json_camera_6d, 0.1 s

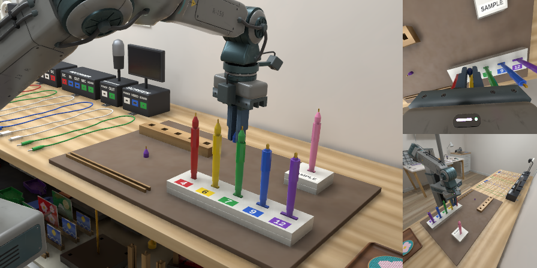R 72 3 980, -3 94 35, 62 29 -73, 12. Camera 1281, 3 -94 -35
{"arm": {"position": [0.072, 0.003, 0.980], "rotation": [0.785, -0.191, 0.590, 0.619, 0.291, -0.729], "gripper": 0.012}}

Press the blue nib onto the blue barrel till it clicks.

{"arm": {"position": [0.090, -0.015, 0.937], "rotation": [0.727, -0.216, 0.651, 0.686, 0.274, -0.675], "gripper": 0.000}}
